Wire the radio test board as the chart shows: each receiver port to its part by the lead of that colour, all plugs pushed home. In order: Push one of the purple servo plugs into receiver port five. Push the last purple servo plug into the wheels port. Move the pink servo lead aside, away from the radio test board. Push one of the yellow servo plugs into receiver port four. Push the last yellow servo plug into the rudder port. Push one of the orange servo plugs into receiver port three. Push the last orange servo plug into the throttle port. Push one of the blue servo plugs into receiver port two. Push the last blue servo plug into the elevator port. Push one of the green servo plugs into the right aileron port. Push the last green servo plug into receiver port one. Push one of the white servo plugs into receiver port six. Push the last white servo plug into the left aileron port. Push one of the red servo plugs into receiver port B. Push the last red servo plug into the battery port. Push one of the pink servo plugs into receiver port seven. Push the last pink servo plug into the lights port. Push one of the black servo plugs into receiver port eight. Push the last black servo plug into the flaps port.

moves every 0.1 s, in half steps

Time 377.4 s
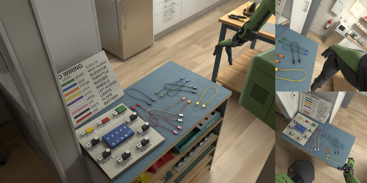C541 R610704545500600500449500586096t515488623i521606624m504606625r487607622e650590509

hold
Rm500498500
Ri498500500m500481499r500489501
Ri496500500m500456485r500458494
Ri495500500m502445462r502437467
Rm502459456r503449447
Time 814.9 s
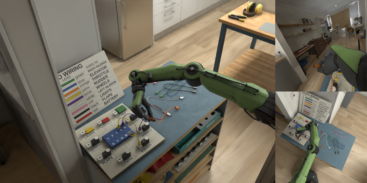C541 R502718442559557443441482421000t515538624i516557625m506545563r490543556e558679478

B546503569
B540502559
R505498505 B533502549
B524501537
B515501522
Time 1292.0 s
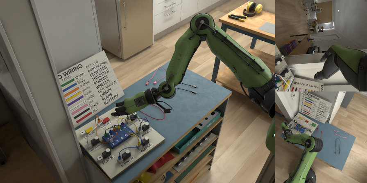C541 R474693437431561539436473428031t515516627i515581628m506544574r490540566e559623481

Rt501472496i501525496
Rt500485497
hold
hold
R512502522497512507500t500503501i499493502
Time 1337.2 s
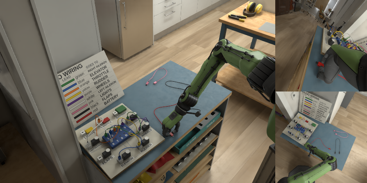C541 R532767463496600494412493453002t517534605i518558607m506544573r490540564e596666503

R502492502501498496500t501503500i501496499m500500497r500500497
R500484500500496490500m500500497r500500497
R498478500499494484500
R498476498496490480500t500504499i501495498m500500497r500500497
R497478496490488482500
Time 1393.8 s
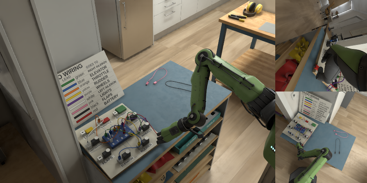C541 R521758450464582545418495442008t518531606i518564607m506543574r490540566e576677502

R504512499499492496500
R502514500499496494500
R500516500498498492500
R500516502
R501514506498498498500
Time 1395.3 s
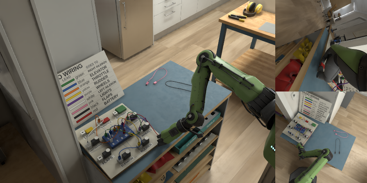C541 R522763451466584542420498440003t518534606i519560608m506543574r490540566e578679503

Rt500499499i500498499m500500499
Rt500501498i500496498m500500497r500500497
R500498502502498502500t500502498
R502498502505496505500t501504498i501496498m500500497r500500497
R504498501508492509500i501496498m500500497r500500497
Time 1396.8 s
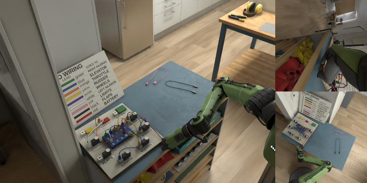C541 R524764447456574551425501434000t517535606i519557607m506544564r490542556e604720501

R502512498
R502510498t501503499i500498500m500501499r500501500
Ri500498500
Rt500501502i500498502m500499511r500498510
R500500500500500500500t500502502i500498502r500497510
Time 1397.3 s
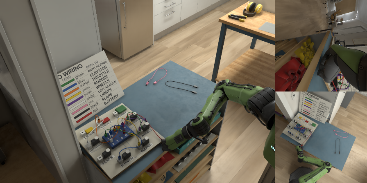C541 R525765447456574551425502434000t518539606i519553607m506544569r490541561e606723499

Rt500503501
Rt500504500
R500500500t500502499i500498499
Rt500504497i500495497m500500497r500500497
Ri501494497
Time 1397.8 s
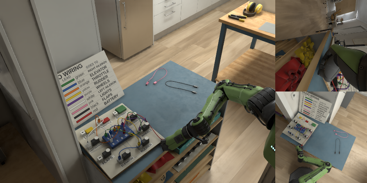C541 R525766447457574551425502434000t518541606i519552608m506544572r490540564e606723499

R500496500i501496498
R500486500500500502500t500499499i500501499m500499500r500500501
R500476500t500493500i499509500m500500502r500500502
R500468502500500502500t500489501i498513501r500500503
R501466506498498502500i498511501m500500502
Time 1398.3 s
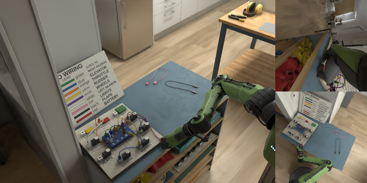C541 R525760447455574551425500434005t517533606i518561608m506544573r490540565e602716502

R500470508
R498476509500500498500t500498500m500500501
R498478509502502498500
R499480504504502497500
R500488502
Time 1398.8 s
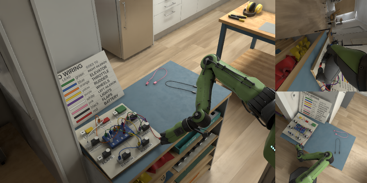C541 R524754449456573552425502434010t517529606i517565608m506543574r490540566e584687505

hold
hold
hold
hold
Ri500501500
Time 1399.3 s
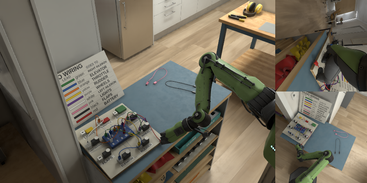C541 R524754449456574552425502434010t517529606i517565608m506543574r490540566e582684504

Rt501496505i499506507
Rt500484515i497520516
Rt499469517i498533515
Rt499466511i499532507
Rt498474502
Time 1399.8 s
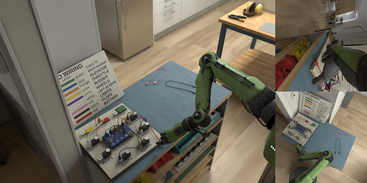C541 R524754449456574552425502434062t517495625i515602625m506543574r490540566e582684504

Ri500507499
hold
hold
R495482493493506505500t499510501i500495501
R489468484485510509500t499516501i500488501
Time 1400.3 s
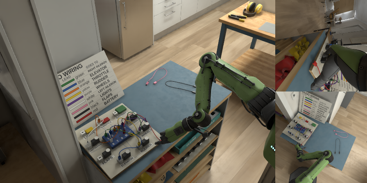C541 R524752448456574551423498436064t515493624i515601625m506543574r490540566e582684504

R480476469480500504500t499515501i500488501
R472498459477486498500t500512500i500491500
R465516458474478493500t500513500i500490500
R465524464471478489500t500513500i500489500
R468526472473476487500t500512500i500490500
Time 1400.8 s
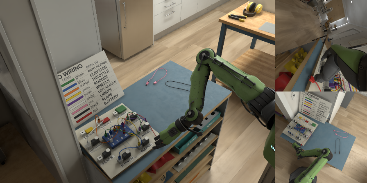C541 R517753439454583531430488429036t515513625i515584626m506543574r490540566e577677502

R470524473473478485500t500510500i500490500
R475518478471478485500t500508500i500488500
R479512484473478485500t500508500i500487500
R484508489472480483500t500500499i500497499
R488504492474480483500t501506499i501493499m500500499r500500499
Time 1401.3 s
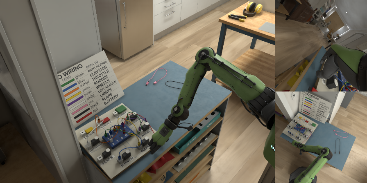C541 R511758433465594498443477421017t515525624i515569625m506543574r490540566e576675501

R493500495474480481500t500503500i500495500m499500500r500501500
R498494502476478480500t500503500i500496500m500500501r500500501
R502490510475480478500t500502500i500498500m500500501r500500501
R507486513477480478500t500503499i500496499m500500499r500500499
R509482517479480476500t500502500i500499500m500501500r500500499
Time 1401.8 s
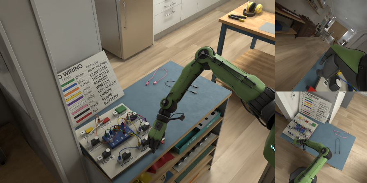C541 R511756434485595473453469417008t515530624i515563625m506543574r490540566e575674501

R512476522479480476500t500502500i500497500
R516472530480480471500t500500501i500501501m500500501
R519468535484482470500t500502500i500497499m500499500
R520464539488482468500t500499500i500501500
R522462539489484465500
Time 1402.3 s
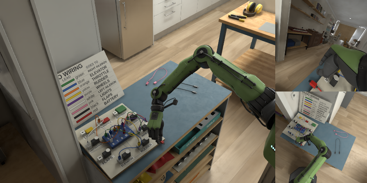C541 R517748442514590459459468415007t515531624i516562625m506543574r490540566e573671499

R517462537495488464500
R513464536503492463500
R505470527509498464500
R497476517514504465500
R492480512512512467500
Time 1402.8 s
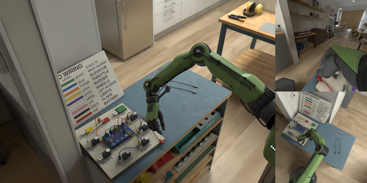C541 R520740449542583464453486413008t515530624i516563625m506543574r490540566e567664494

R488482512508520468500
R487482517503526471500
R485482519497528476500
R479488520496528489500
R473494519496524499500
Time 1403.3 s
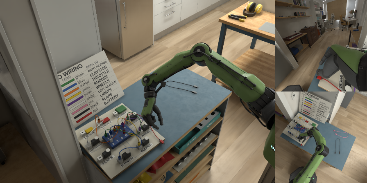C541 R516736453549574454434497425008t515530624i516563625m506543574r490540566e568664495

R482498512498514502500
hold
hold
R500500498500500500500
R500502500
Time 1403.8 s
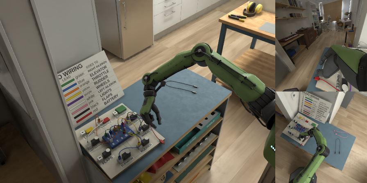C541 R514735454545574451429496429008t515530624i516563625m506543574r490540566e569665496

R500510500e500512500
R500526500e500528500
R498542500e500542500
R498552500e500548500
R498558500e500550502
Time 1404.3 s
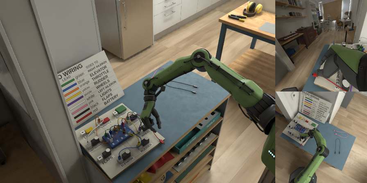C541 R514745455545574451429496429008t515530624i516563625m506543574r490540566e569673496

R500554498e500550502
R500546498e500546500
R498530498e500538500
R498512500
Rr500500501
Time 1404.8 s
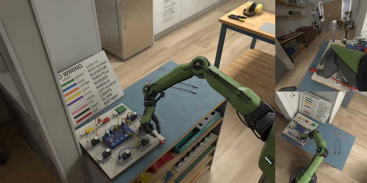C541 R513753455545574451429496429008t515530624i516563625m506543574r490540566e569684496

hold
hold
hold
R510506490498498498500
R519512482497496496500
R521518480
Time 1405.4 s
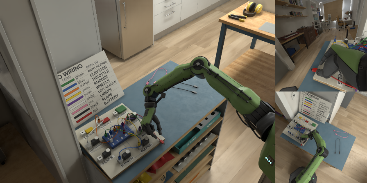C541 R515754453546573450430496428008t515530624i516563625m506543574r490540566e569684496

R517518482498498498500
R512518488500500500500
R509518492
R505516495502502502500
R504514497
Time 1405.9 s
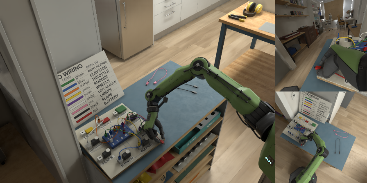C541 R518758450547573451431496428008t515530624i516563625m506543574r490540566e569685497

hold
Rt497500501
Rt496499501
hold
Rt495498501
R504504497t494498500
R503502495
R503500495498500498500t494497500
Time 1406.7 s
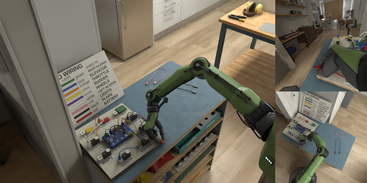C541 R518759450547574451430496428007t517531624i516563625m506543574r490540566e569685497

R504498497498498498500t494498500
Rt495498500
hold
Rt497497501
hold
R500502500500502498500
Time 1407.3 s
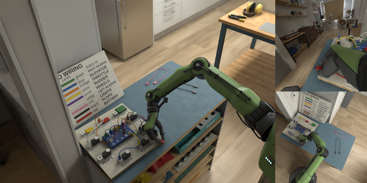C541 R519758450548573451431496428007t514531625i516563625m506543574r490540566e569685496

R502502500498506492500t498497500
R504500497497510486500
R507502495497508486500t499497500
R507504493t501499500
R503506495500502500500t502502500
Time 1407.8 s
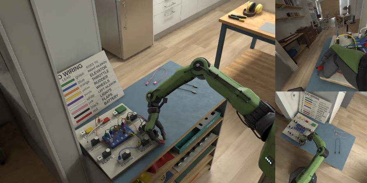C541 R520758449551568447427501431010t512528625i516563625m506543574r490540566e570686497

R502508498502502502500t503502500
R500508502
R500508502502502502500
hold
hold
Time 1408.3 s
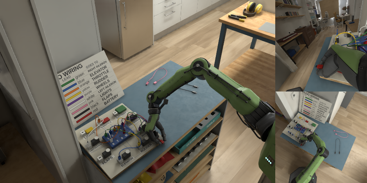C541 R520760449549569447426501432008t516530625i516563625m506543574r490540566e570686497

hold
Rt499506500i500495500
hold
Rt499506500i500495500m500501500
Ri500496500
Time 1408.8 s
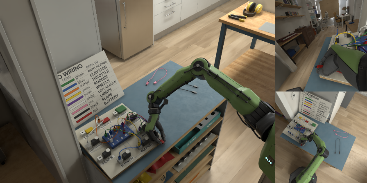C541 R520760449549569447426501432003t516534625i516559626m506543574r490540566e570686497

Rt499506498i501494498r500500499
Rt500511497i502489497m500500497r500500497
R500496500t500514495i502487495
R500490500500498498500t500512496i502489496m500500497r500500497
R498482502498498498500t499509498i501493498m500500497r500500497
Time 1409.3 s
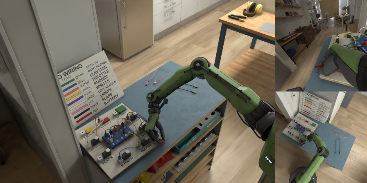C541 R520759449550569447427501432001t516535625i516558626m506544571r490540563e570685497

R495476505495496497500t500507498i501494498m500500497r500500497
R491468508m500500497
R490466510497498496500i501493498m500500497r500501498
R492470510498498498500
R497486505
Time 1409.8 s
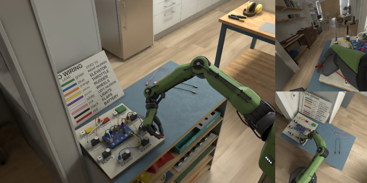C541 R518752451552567447428500431002t515535625i516559626m507544567r490541559e569684497

hold
hold
R498474513495492505500t500509498i501491498m500500501
R497448527490484512500t501511497i502489497m500500499r500501499
R493430546487482519500i502488496m500500498r500501498
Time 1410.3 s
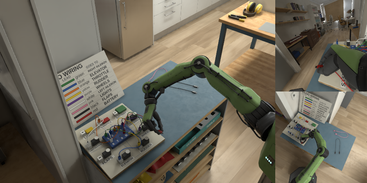C541 R517745455552567447433493426001t515535625i516558626m507544566r490542559e570683497

R493426560488486521500t501513496i502486495m500500497r500501498
R490430575490492520500t501516495i502484494r500501498
R490440585492498522500t502518494i503483493m500501498
R487450590497506525500t502520493i503481492
R483458591501512526500t503522492i504479492r500500499
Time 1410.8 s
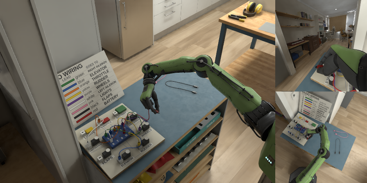C541 R514730473540573444438477425001t515535625i516557626m507545563r490543557e573684499

R478466588505516526500t503523491i504479491
R475474582509520525500
R470480575513522524500i501478490
R466486568515524524500
R462492558517522523500
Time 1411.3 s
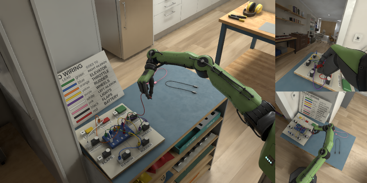C541 R506724494512583446432468434000t514536624i521557626m507545563r490543556e574685499

R459494549521522522500t504515495i498484494m500500499
R451496540522520520500t506510497i496489495
R448498535524520520500t508510497
R444502525526518519500t507512497
R438504518528516519500t503513496i502489496
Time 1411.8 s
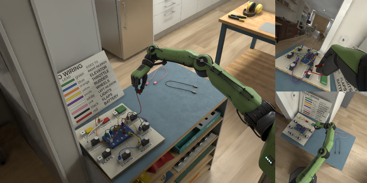C541 R491724505486593466426468441002t518535625i516558625m507545562r490543556e572683498

R434506509530514519500t500515495i502487496
R435510500530512517500t500517494i503485495
R433512493532508516500t500519493i503482493
R434516484534506516500t500520493i503480492
R437520478534504516500t501522492i504478491
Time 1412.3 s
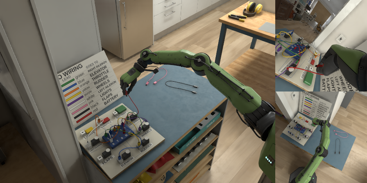C541 R474727505471596495426474438001t518536625i516558626m507545562r490543556e568678494

R440526473533504514500t500522492
R446530472535502514500t500521492
R451536469535502514500
R459548469535502512500
R470556471535502512500
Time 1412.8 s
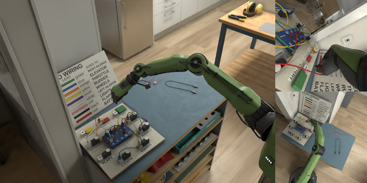C541 R461737499462589524426486434000t517536625i516558626m507545562r490543556e563674489

R481560475533502512500
R490560482531502512500
R497552486529504511500t499518493i503481492
R502542491524504508500t498512496i502487495
R503522495515502505500t498510497i502488496
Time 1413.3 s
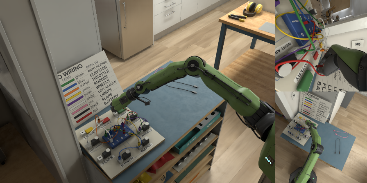C541 R459749496456578545425496434001t516536625i516558626m507545562r490543556e560675486

hold
Rt501511497i502489497
hold
hold
R498496498499506506500
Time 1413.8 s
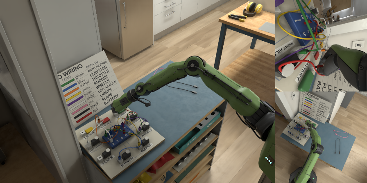C541 R459750496455576547425497434002t515535625i516558626m507545562r490543556e560675486

R498494500498510511500
R500498500499508506500
R500504500
R500506498
hold
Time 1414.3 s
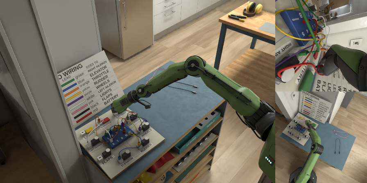C541 R459750496455574549422494438002t515535625i516558626m507545562r490543556e560675487

R500500500500500500500
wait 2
R500502498
R498502498500500498500
R498504500502500498500
R498504500
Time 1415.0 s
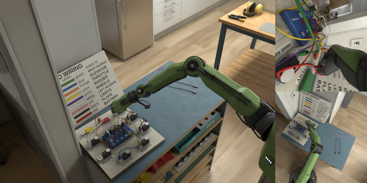C541 R459750496456575550422495438002t515535625i516558626m507545562r490543556e559675486

R498504500
R496502501502500498500
R496502501
R498500498502502498500
R498502498
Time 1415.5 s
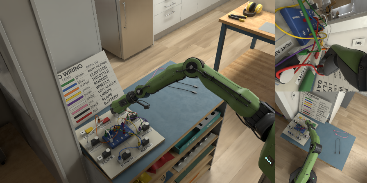C541 R458751496457575550422497438002t515535625i516558626m507545562r490543556e558675484

hold
R500506500502500500500
hold
Rt502513496i502487496
R500504500t502515495i502485495
